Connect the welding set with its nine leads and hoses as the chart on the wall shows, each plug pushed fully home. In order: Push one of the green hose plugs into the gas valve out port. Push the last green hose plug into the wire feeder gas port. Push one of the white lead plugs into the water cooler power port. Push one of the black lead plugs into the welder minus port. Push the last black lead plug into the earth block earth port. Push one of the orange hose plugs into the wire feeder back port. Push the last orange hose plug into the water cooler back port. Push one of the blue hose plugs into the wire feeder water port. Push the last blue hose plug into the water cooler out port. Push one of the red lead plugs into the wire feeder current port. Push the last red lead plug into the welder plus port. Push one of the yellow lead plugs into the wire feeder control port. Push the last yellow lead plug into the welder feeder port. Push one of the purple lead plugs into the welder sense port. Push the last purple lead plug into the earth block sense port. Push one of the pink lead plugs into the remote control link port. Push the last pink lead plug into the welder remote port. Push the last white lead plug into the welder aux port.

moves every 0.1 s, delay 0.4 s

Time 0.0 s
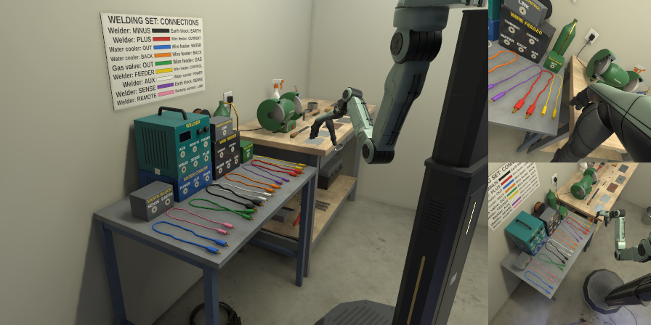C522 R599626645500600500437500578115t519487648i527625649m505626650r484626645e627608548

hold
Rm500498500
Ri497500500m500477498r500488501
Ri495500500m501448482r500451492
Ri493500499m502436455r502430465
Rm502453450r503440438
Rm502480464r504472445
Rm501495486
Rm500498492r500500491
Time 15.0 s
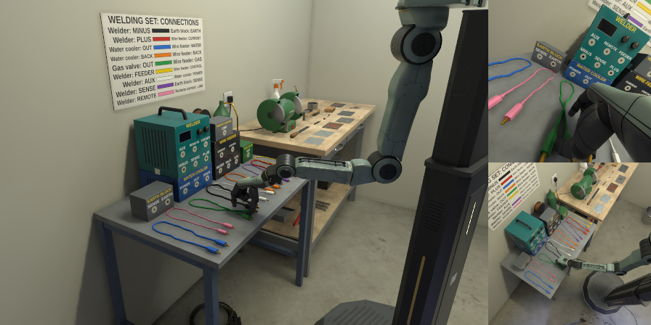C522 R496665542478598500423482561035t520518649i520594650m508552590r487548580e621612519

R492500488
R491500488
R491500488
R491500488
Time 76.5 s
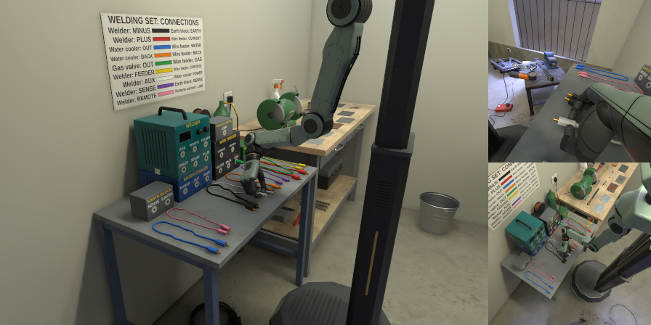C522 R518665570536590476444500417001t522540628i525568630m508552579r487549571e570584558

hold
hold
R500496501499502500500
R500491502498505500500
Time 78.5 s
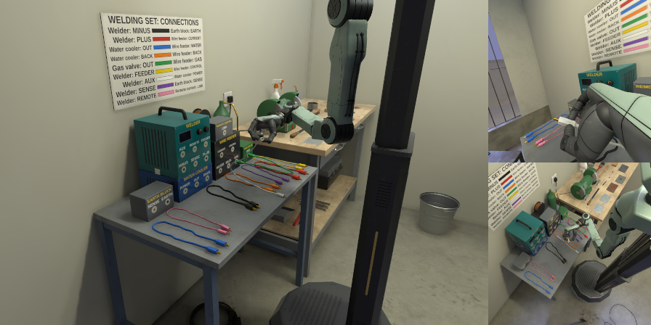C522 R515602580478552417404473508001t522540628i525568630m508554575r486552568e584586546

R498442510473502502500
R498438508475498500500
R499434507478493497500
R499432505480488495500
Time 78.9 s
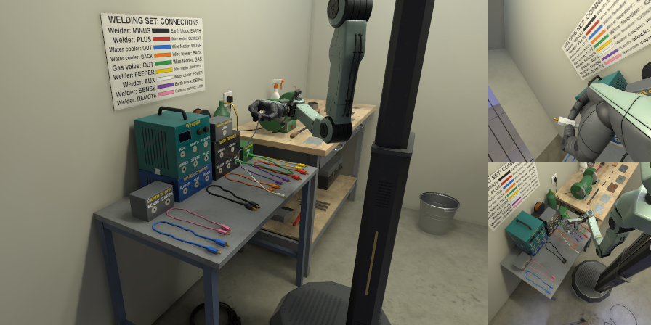C522 R515576584467514407408475529001t522540628i525568630m508554575r486552568e584586548

R498431504481486493500
R498431504482485492500
R499437504484486492500
R499445503486488493500
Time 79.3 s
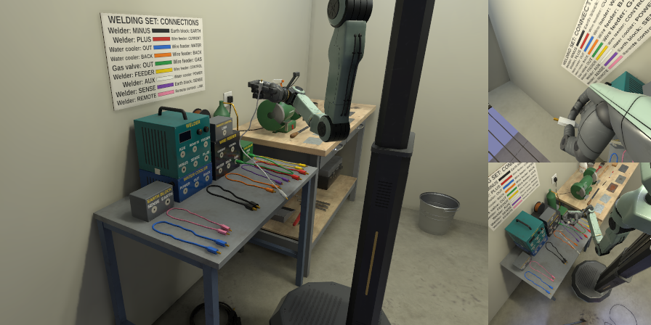C522 R515547587475484404404488527001t522540628i525568630m508554575r486552568e582586554

R499457502489490494500
R499470501492493496500
R499484501495497498500
R500494500
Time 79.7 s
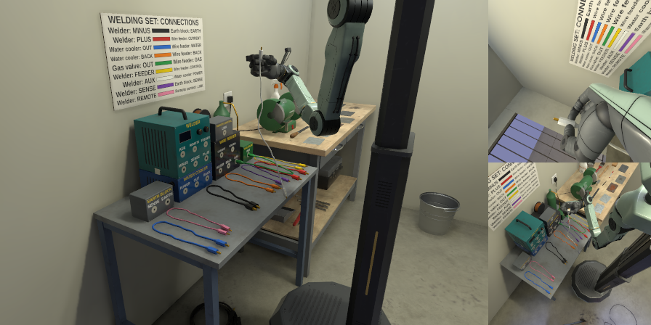C522 R515519589492464407400504508001t522540628i525568630m508554575r486552568e576583567

Rt504519490i504483490r500500499
Rt503515493i503487493m500501498r500501498
Rt502510495i502491495
Rm500500499
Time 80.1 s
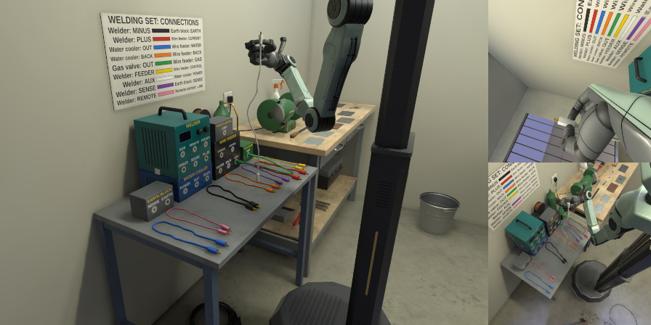C522 R515510589496457410400508501001t522540628i525568630m508554575r486552568e574582571

Rt502510495m500499501r500499500
hold
hold
hold
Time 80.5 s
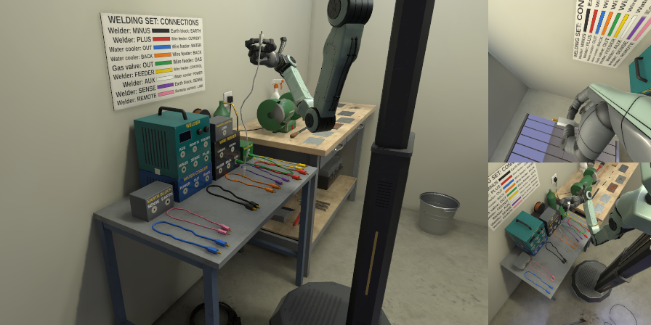C522 R515510589496457410400508501002t522540628i526568630m508555574r486553566e574582571

hold
R501500470500497500500
R502500442500494500500
R502500438500491500500t502513494i502488493m500500501r500500501
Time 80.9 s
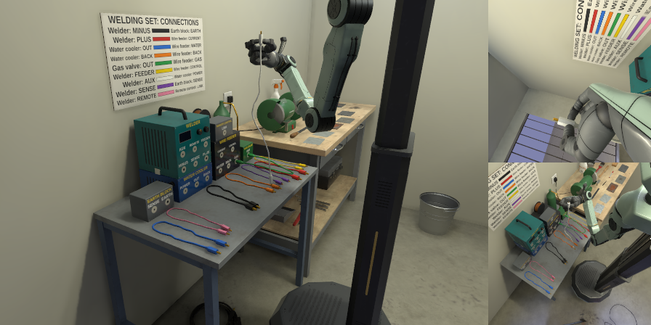C522 R515510589496457410400508501002t523540628i525568630m508554575r486552566e574582571

R502500447500487500500t502515493i502486492
R501502452500483500500t503517491i503484490
R501502454500480500500t503520490i504482489
R501502454500479499500t503522488i504481487
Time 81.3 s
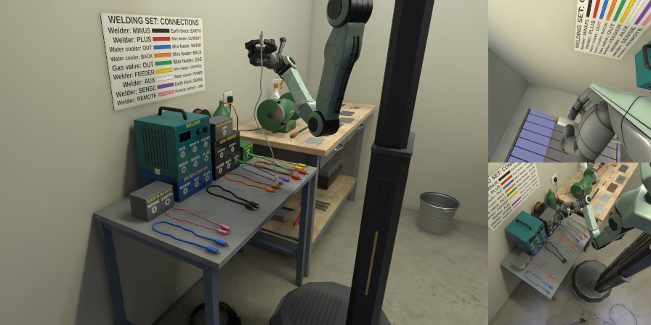C522 R515510571503457410401507493002t523540628i525568630m508554575r486552566e577585560

R501502452501479499500t504523488i505480487
R502504452502479500500
R502505454502479500500
R501511456503482500500
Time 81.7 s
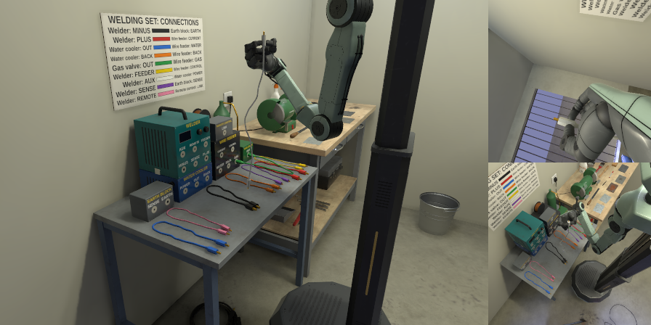C522 R516511550529456415407507465001t523540628i525568630m508554576r486552567e577585554

R501519457506487500500
R501529460509493499500
R501538463512499499500
R500545468514504500500
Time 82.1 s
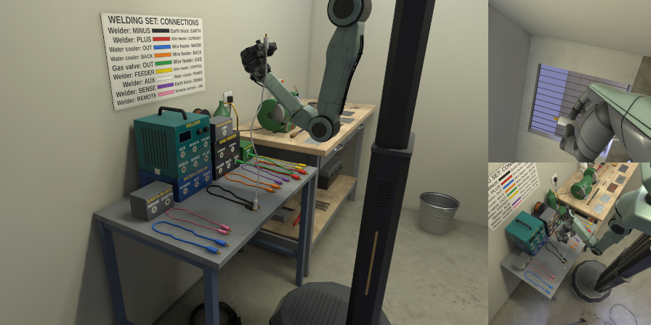C522 R518513530554458427422508438001t523541628i525568630m508554576r486552567e574585552

R499549475516506500500
R495554485518507500500
R492558492520509500500
R489560499521510499500
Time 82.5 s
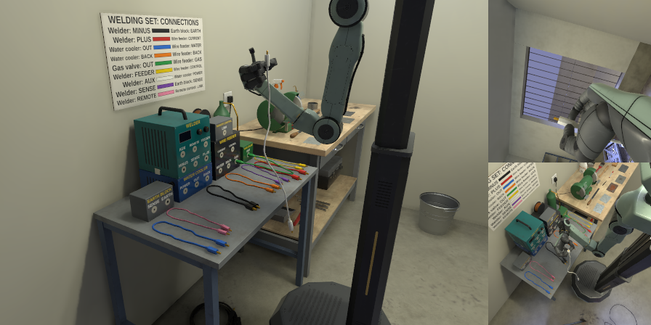C522 R517530514557469424425519436001t523541628i525568630m508554576r486552567e580586548

R487561503522510498500
R487560506522511497500
R486559508522512497500
R484554511522514496500
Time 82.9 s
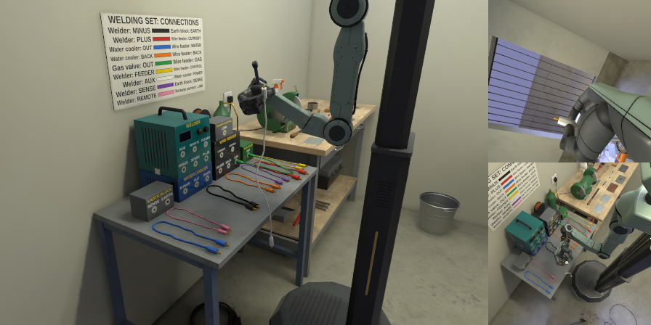C522 R513556509547490412419536453001t523541628i525568630m508554576r486552567e587586545

R483549513521516496500
R482543515521518495500
R480537517521520494500
R479534518520521493500
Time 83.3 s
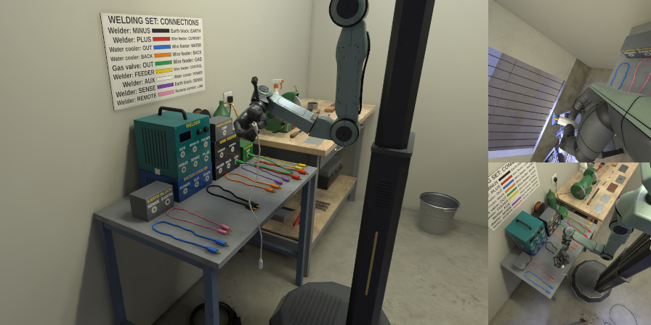C522 R506583513531517406417552482001t523541628i525568630m508554576r486552567e593586542

R479534519519521491500
R479534519517521488500
R478533519515521486500
R477533518513522486500
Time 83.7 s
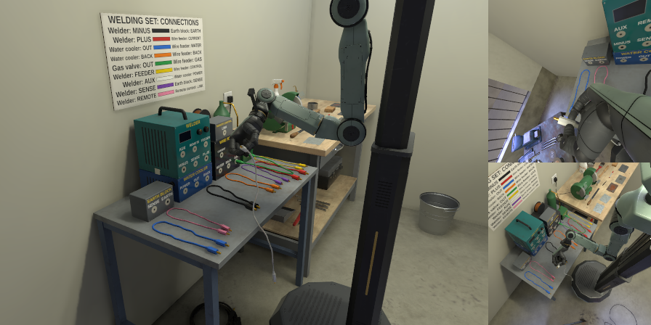C522 R497602521507542410423560522001t523541628i525568630m508554576r486552567e598585541

R478533518512522485500
R479531518510523487500
R478530518510524491500
R479528517510526496500
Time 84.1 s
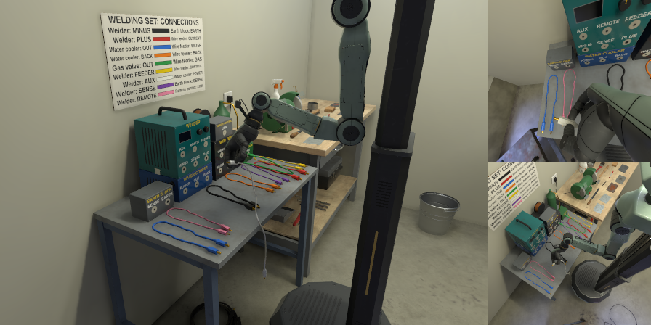C522 R487618530492561421449565556001t523541628i525568630m508554576r486552567e594586544

R480526517511527500500
R480525517512527502500
R480525517512527502500
R479525517512527501500
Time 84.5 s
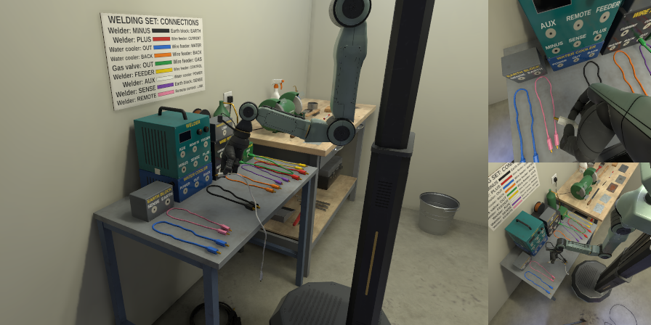C522 R478632539476573436483562577001t523541628i525568630m508554576r486552567e586586546

R478525517511527499500
R479525517511526498500
R480524516510524498500
R480521515508520498500
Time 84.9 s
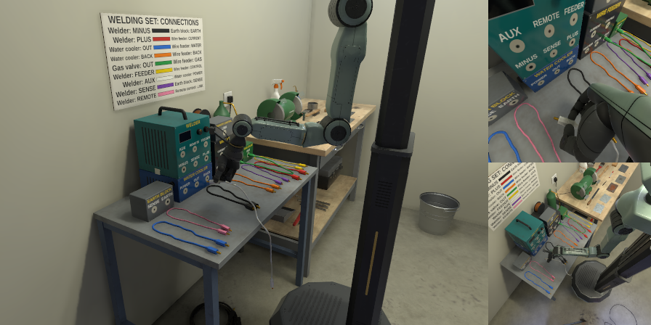C522 R468644549454582465516547587001t523541628i525568630m508554576r486552567e579586546

R479520515506515498500
R478519515504510498500
R477517514503506499500
R478513513
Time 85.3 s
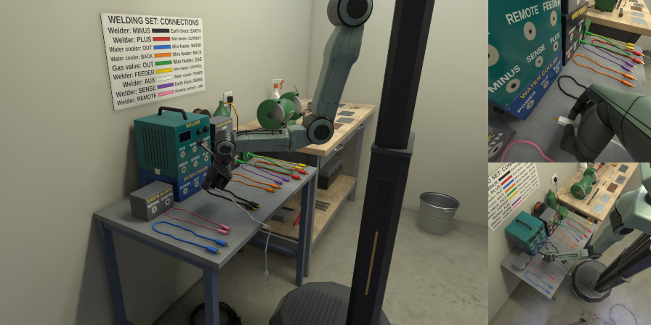C522 R459654558450586494548534581001t523541628i525568630m508554576r486552567e561583543

R483509510
R488505508
R492502505
R496500502t503521488
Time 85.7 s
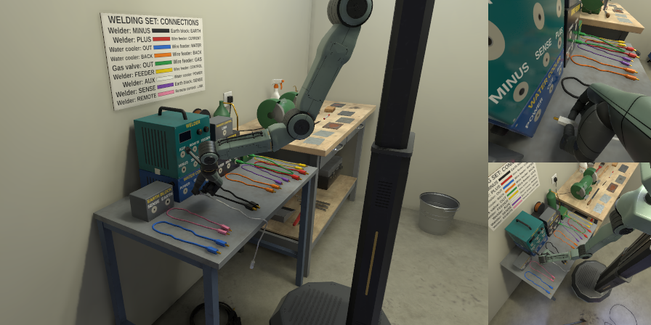C522 R449662565451587503556529577001t523541628i525568630m508554576r486552567e544578543

Rt502517491i503483490m500500499r500500499
R499499500t502513493i503487493m500501498r500501498
Rt501509495i501491495r500501499
hold
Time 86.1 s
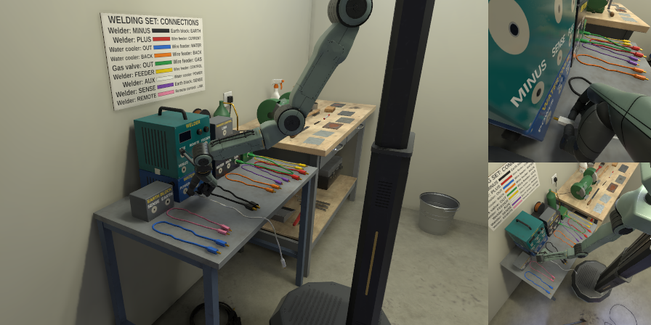C522 R446664567451587503556529577001t523541628i525568630m508554576r486552567e539576543

Ri500491495m500499501r500500501
hold
hold
hold
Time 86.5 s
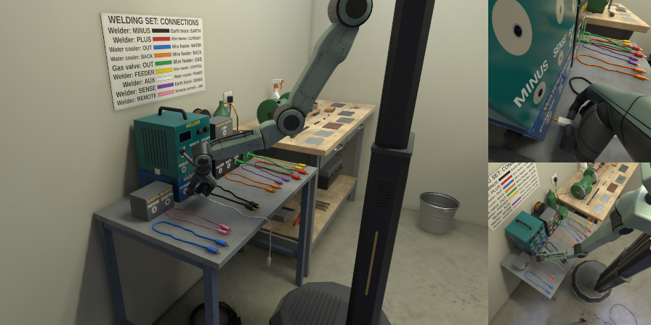C522 R445664567451587503556529577003t522540628i524568630m508555574r486553566e539576543

hold
hold
hold
hold
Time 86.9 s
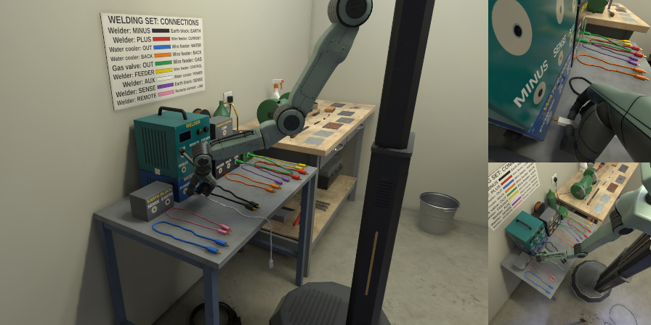C522 R445664567451587503556529577002t522540628i526568630m508554575r486552567e539576543

hold
hold
hold
hold
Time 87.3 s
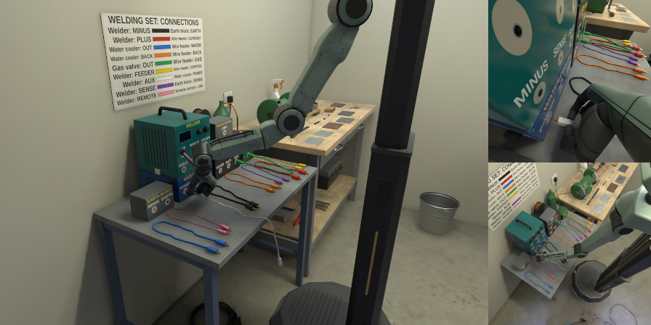C522 R445664567451587503556529577002t522540628i526568630m508554575r486552567e539576543

hold
hold
hold
Rt503510496m500500501r500499501
